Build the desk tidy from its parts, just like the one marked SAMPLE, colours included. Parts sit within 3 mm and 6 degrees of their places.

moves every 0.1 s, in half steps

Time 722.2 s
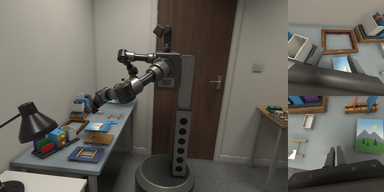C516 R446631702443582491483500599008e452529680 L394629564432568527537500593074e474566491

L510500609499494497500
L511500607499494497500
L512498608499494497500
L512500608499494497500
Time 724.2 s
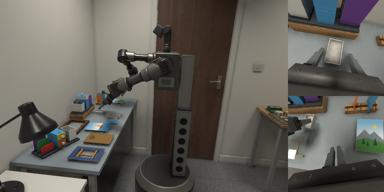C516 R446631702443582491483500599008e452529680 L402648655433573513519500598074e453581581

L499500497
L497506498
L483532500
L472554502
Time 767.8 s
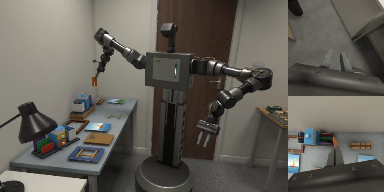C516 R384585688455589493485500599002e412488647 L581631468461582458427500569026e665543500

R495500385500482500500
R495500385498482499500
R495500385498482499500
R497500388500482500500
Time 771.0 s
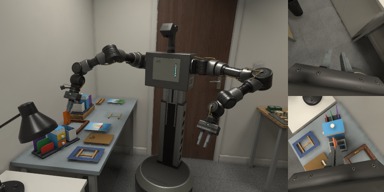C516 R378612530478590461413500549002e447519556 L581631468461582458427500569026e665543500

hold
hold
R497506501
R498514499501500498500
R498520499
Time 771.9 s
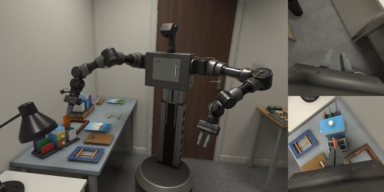C516 R378620530479590462413501549002e445525556 L581631468461582458427500569026e665543500

R500548500
R500548500
R500548500
R500546500
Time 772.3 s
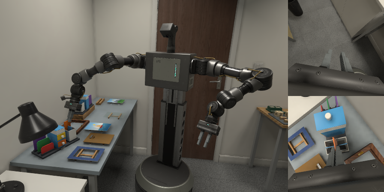C516 R378630530479590462413501549002e443533556 L581631468461582458427500569026e665543500

R499542502e501542498
R500532500e504536498
R502524501e504522498
Re500508500
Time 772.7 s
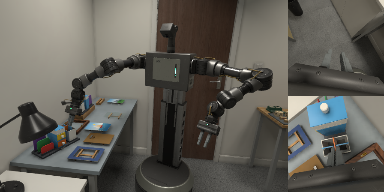C516 R378638530479590462413500549002e443540556 L581631468461582458427500569026e665543501

hold
R500502500
hold
hold
R499500502
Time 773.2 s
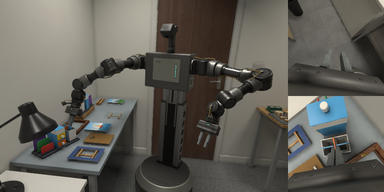C516 R378638530479590461413500549002e443540556 L581631468461582458427500569026e665543501

R497498501500500500510
hold
R500498500
hold
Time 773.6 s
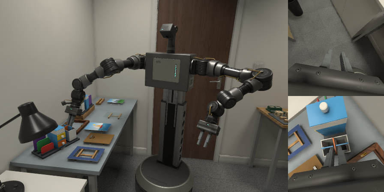C516 R378638530479590461413500549012e443540556 L581631468461582458427500569026e665544501

R502496501
R504476508
R509454516
R512442521
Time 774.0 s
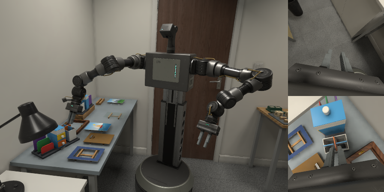C516 R379631532478590461413500549012e445535555 L581631468461582458427500569026e665543501

R513442524500500500540
R519442533501500498540
R524444543501500498540
R526444550500500500540
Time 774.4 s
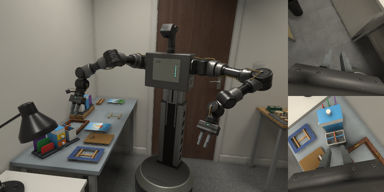C516 R384619540478590462413500550037e449525554 L581631468461582458427500569026e665543501

R526446547500500500540
R518466530501500498540
R506490512501500498540
R499502502500500500537
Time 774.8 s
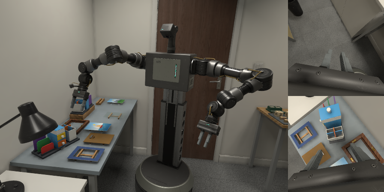C516 R387612546478590462413500550095e451519554 L581631468461582458427500569026e665544501

hold
hold
hold
hold
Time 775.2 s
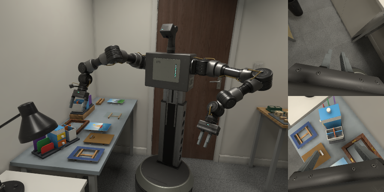C516 R387613546478590462413500550110e451519554 L581631468461582458427500569026e665543501

R500500500
R500500500
hold
hold
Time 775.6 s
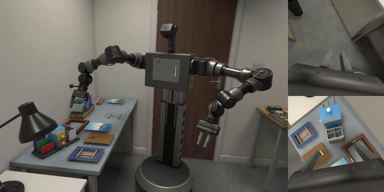C516 R387613545478590462413500550110e451519554 L581631468461582458427500569026e665543501

hold
hold
hold
hold
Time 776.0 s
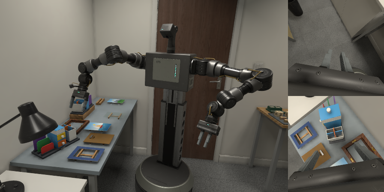C516 R387613545478590462413500550110e451519554 L581631468461582458427500569026e665543501

hold
hold
hold
hold
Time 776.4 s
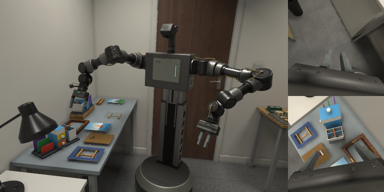C516 R387613545478590462413500550110e451519554 L581631468461582458427500569026e665543501

done
